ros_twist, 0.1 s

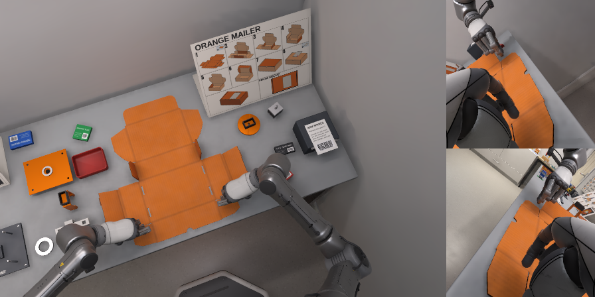R 459 -214 807, 0 17 -99, 1 99 17, 28, tips 15 20 122, 17 81 124, 7 47 80, -11 44 71. L 459 124 807, -1 -17 -98, 1 98 -17, 28, tips 15 -20 122, 17 -81 123, 7 -47 80, -11 -44 71. Base. Camera 241 -100 2099, 30 -11 -95, -34 -94 0

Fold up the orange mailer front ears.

right_twist: {linear: {x: 0.005, y: 0.027, z: -0.049}, angular: {x: 0.00, y: 0.00, z: 0.00}}
right_gripper: {position: 0.028}
right_thumb: {thumb_x: 0.000, thumb_y: 0.000, thumb_z: 0.000}
right_index: {index_x: 0.000, index_y: 0.000, index_z: 0.000}
right_middle: {middle_x: 0.000, middle_y: 0.000, middle_z: 0.000}
right_ring: {ring_x: 0.000, ring_y: 0.000, ring_z: 0.000}
left_twist: {linear: {x: 0.001, y: -0.025, z: -0.052}, angular: {x: 0.00, y: 0.00, z: 0.00}}
left_gripper: {position: 0.028}
left_thumb: {thumb_x: 0.000, thumb_y: 0.000, thumb_z: 0.000}
left_index: {index_x: 0.000, index_y: 0.000, index_z: 0.000}
left_middle: {middle_x: 0.000, middle_y: 0.000, middle_z: 0.000}
left_ring: {ring_x: 0.000, ring_y: 0.000, ring_z: 0.000}
cmd_vel: {linear: {x: 0.000, y: 0.000}, angular: {z: 0.00}}
